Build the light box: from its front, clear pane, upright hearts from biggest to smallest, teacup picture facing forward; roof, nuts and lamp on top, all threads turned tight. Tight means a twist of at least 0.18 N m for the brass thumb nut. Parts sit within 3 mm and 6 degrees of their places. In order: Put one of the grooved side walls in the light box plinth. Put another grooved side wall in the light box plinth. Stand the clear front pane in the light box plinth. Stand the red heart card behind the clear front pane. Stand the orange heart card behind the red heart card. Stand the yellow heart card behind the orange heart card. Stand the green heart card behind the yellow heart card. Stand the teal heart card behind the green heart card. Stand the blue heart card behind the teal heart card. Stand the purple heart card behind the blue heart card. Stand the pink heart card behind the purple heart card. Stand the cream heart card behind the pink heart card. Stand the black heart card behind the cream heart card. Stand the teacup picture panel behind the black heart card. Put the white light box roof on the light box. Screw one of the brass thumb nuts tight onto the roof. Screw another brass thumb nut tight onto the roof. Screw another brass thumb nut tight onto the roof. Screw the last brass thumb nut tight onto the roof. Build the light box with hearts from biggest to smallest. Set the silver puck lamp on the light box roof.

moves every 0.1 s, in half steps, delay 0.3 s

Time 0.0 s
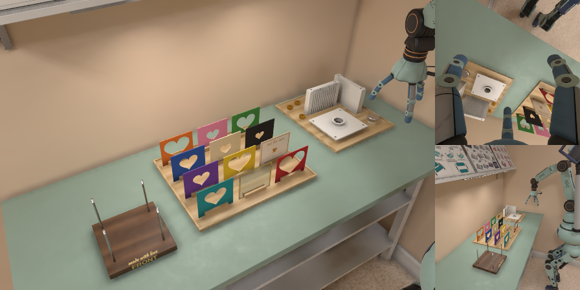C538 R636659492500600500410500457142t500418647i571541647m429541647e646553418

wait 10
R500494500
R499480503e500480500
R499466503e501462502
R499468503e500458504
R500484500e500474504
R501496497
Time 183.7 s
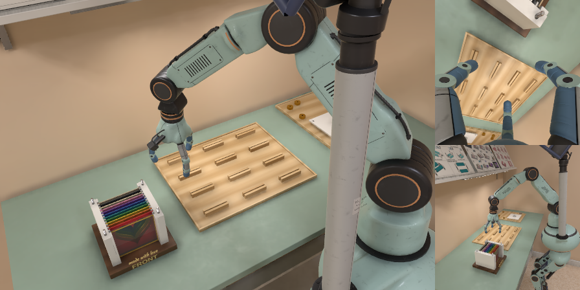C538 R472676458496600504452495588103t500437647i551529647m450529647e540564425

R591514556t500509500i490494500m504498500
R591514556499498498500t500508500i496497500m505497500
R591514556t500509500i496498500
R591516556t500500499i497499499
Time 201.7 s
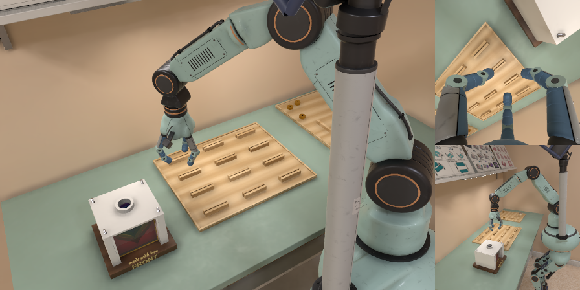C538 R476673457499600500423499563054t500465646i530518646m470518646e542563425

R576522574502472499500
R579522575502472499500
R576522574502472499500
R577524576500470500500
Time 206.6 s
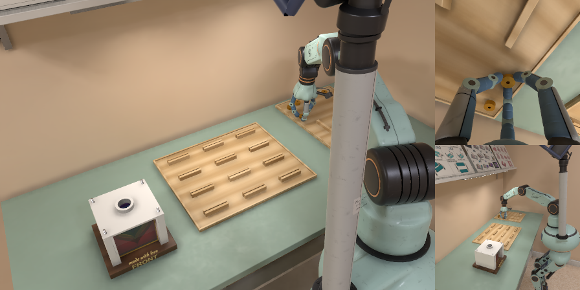C538 R580713559500600500413500451022t500482648i517510647m484510648e583612481

Ri488493494
hold
hold
R499472498t500508496i490494495m510493495
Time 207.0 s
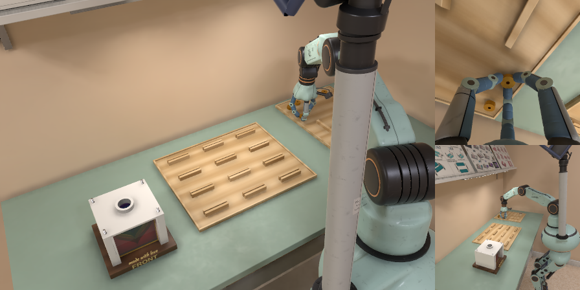C538 R580713559500600500413500451020t500483646i516510646m485509646e583613481

R496444495500498500500t500507497i492495496m508494496
R482428479500492500500
R466428459500488500500t500507497
R451436442500482500500m509494496
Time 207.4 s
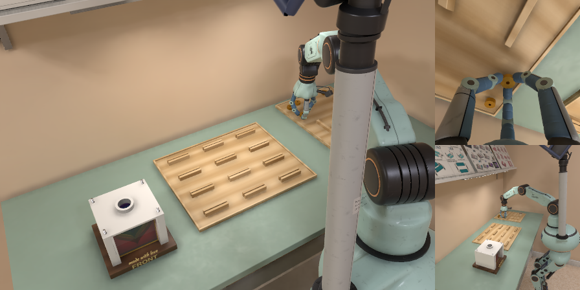C538 R579709559500600500413500451020t500482646i516510646m485509646e583611481

R441450428498476501500
R435464422498470501500t500509497i490494496m511494495
R432472421498468501500t500510496i489494495m512493494
R432480419500466500500i489493494
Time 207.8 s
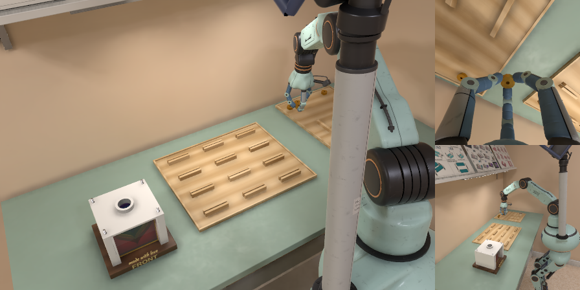C538 R569694547500600501421500439020t500482646i516510646m485509647e578589471

R431484417500462500500t500510495i488493494
R432486419497462499500
R431486417497460499500m512492493
R431486417498458501500t500508496i490494495m510493494
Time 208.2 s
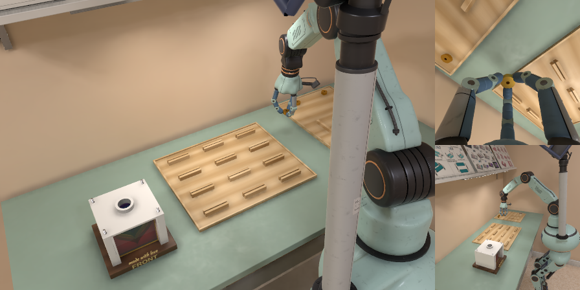C538 R555689529500600501439501421020t500483647i516510646m485509647e571575460

R431484417498458501500t500509496i489493495m511492494
R431486417498456501500i489493494m512492494
R432486419498456501500m512493494
R430486419500454500500
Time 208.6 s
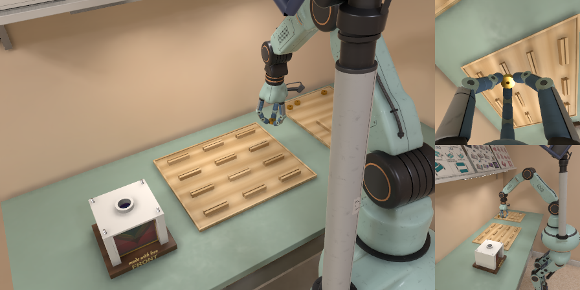C538 R541686513500600500463500407020t500482646i516510646m485509646e566569452

R428486416500454500500
R431486417498454501500
R430486415498454501500
R430488415498454501500
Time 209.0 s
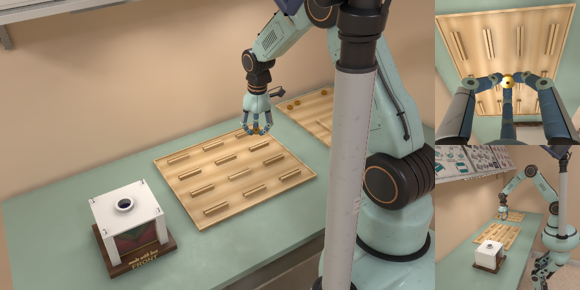C538 R526683495500600501496501400020t500482646i516509646m485509646e561562442

R428488416498454501500
R432488419498454501500
R432486419498456501500
R431486417498456501500
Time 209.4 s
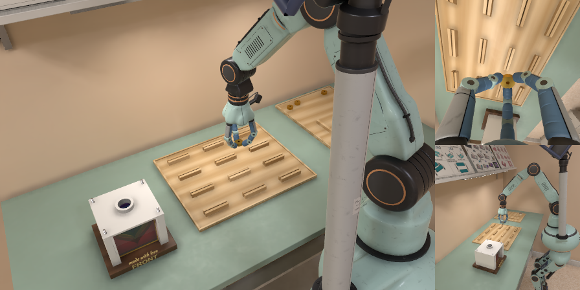C538 R509680474500600500535500406020t500482646i516509646m485509646e555558431

R430486415500456500500
R430488415500458500500
R431488417498460501500
R432488419498462501500
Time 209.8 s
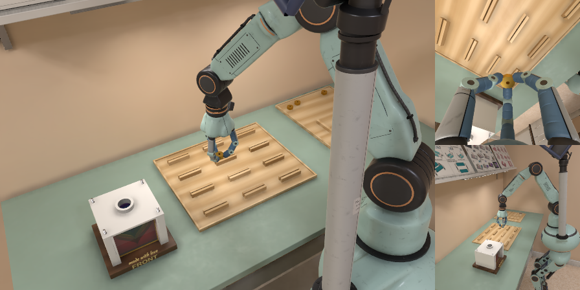C538 R496678458501600500561500421020t500482646i516509646m485509646e551557425

R430486415499462503500
R430488415498464501500
R431488417498466501500
R430488415498468501500
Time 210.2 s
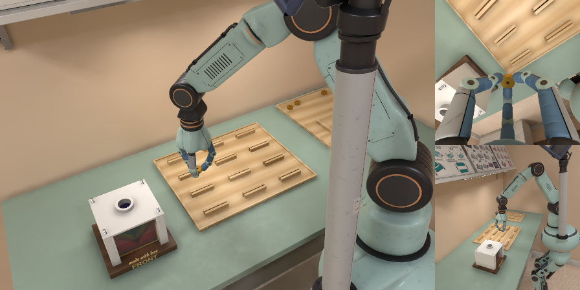C538 R481675440501600500582500442020t500482646i516509646m485509646e545558418

R433486418498472501500
R443488432498478501500
R459492451501484502500
R478498474
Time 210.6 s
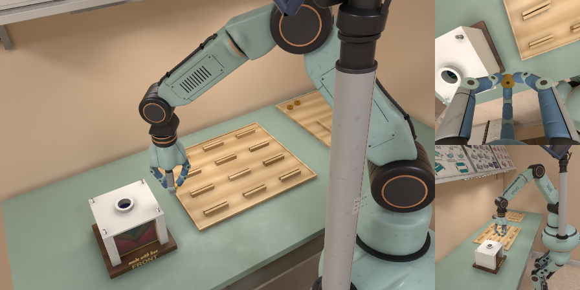C538 R466672422501600500594499465020t500482646i516509646m485509646e537561412

hold
R500500500498500501500
hold
hold
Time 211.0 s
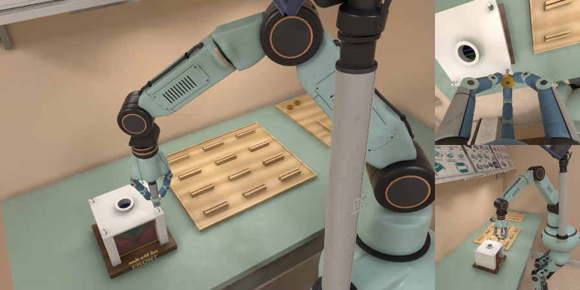C538 R458671413500600500597500474020t500482646i516509646m485509646e532563407

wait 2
R500510500
R499520498m511492494
R499524498
R500520500
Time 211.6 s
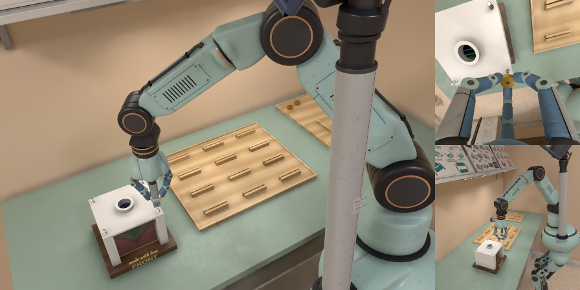C538 R458671413500600500597500474020t500482646i516509646m485509646e532563407

R500512500
hold
hold
hold
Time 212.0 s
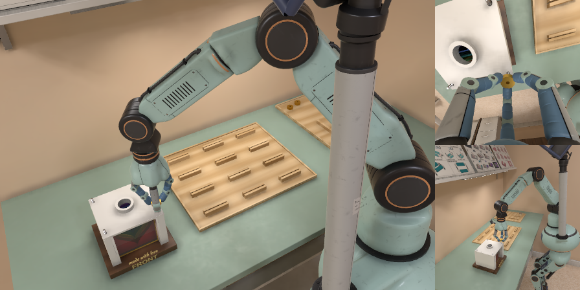C538 R458675413500600500597500474020t500482646i516509646m485508646e530565407

R500502500
R500506500
R500510500
R500512500
R500512500
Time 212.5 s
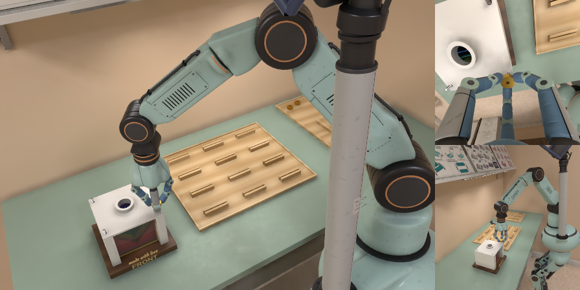C538 R458676413500600500597500474020t500482646i516509646m485508646e530565407

R500510500
R500510500
R500508500
R500500500
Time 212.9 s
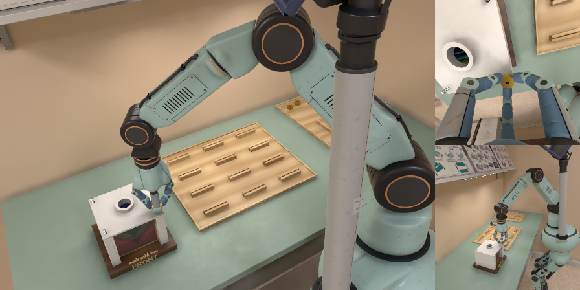C538 R458679413500600500597500474020t500482646i516509646m485508646e529567407

hold
hold
hold
hold
hold
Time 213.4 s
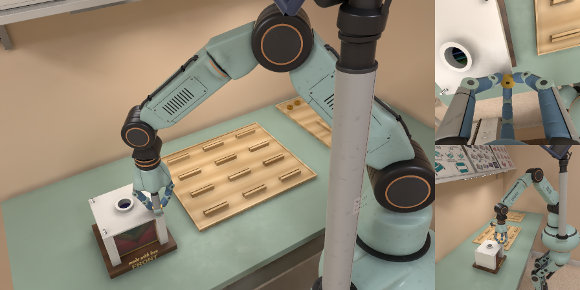C538 R458679413500600500597500474020t500482646i516509646m485508646e529567407

hold
R501500502500514500500
R501500502500536500500
R500500500500562500500
R500500500500588500500
R501500502500604500500
R501500502500610500500
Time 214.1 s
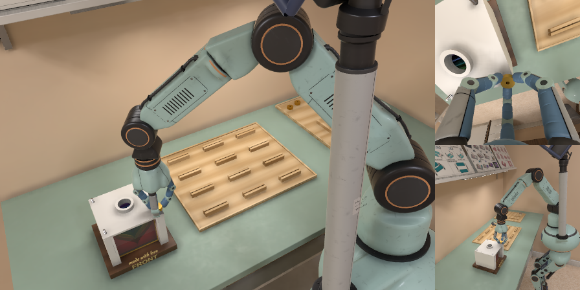C538 R458679413500600500586500450020t500482646i516509646m485508646e529567407

R500500500498608501500
R502500499498608501500
R502500499500608500500
R500500500500608500500
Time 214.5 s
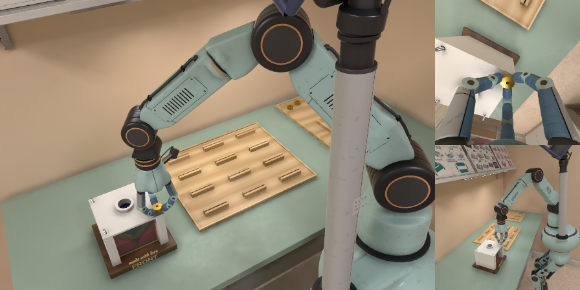C538 R458679413500600500534500406020t500482646i516509646m485508646e529567407

R500500500500608500500
R499500498498608501500
R499500498498610501500
R499500498498610501500
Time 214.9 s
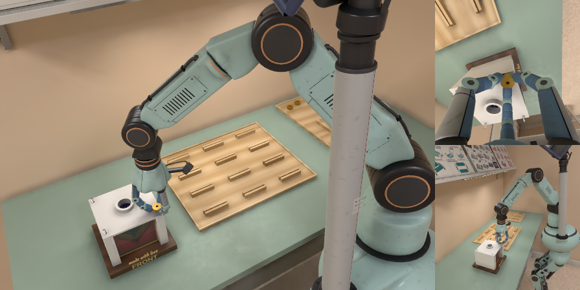C538 R458679413499600500456500410020t500482646i516509646m485508647e529566407

R499500498500610500500
R499500498500610500500
R499500498498610501500
R499500498498610501500
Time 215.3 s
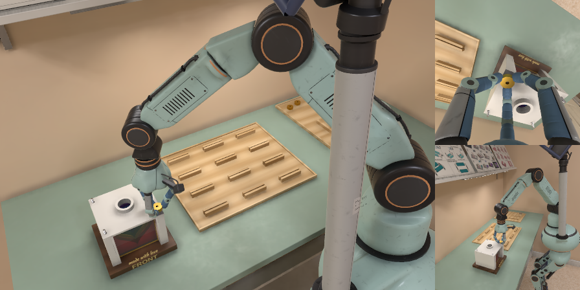C538 R458679413499600501404500471020t500482647i516509646m485508647e529567407

R499500498500610500500
R497500499500608500500
R497500499498610501500
R497500499499610503500
